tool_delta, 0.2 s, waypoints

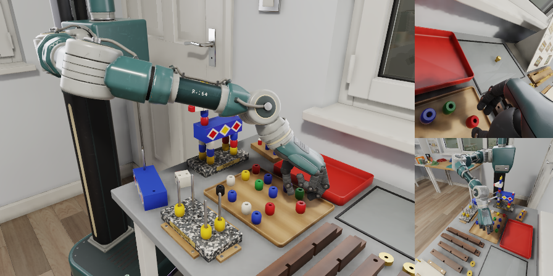R 204 399 588, 0 100 1, 97 0 -24, 27, tips 15 26 124, 23 68 125, 7 68 125, -10 40 66, -22 38 59. Camera 457, 0 41 91, 100 1 0

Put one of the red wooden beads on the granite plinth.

R498504505498500500501t500500500r500500500l500500500
